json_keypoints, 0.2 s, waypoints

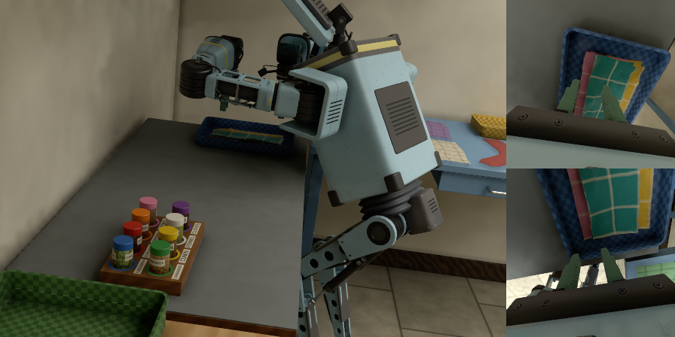R 309 13 139, -1 0 -100, 53 -85 0, 36. L 483 117 138, 1 0 -100, 52 -86 0, 38. Base. Camera -838 1791 720, 54 -77 -35, -79 -60 11
{"right": {"points": [309.9, 12.8, 258.6, 294.1, 36.6, 138.8, 323.7, -10.8, 138.5]}, "left": {"points": [480.9, 116.3, 258.4, 497.5, 92.0, 138.5, 467.6, 141.6, 138.3]}, "base": [0.0, 0.0, 0.000]}

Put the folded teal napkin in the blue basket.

{"right": {"points": [308.3, 11.4, 268.8, 291.3, 36.1, 148.9, 322.5, -13.8, 148.7]}, "left": {"points": [480.6, 114.6, 268.8, 497.2, 90.6, 148.9, 467.2, 140.2, 148.8]}, "base": [-0.1, 0.0, 0.000]}
